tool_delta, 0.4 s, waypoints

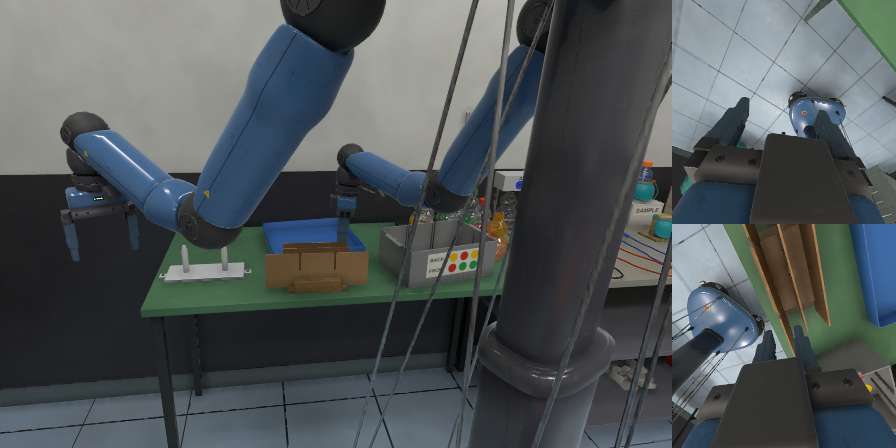R 31 467 1158, -7 100 -1, 2 1 100, 28. L -444 360 796, 0 100 0, 82 0 57, 94. Base. Camera 636, 1 35 94, 100 -3 0

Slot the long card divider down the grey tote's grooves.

R549490512500502483500 L500500500 B500500500
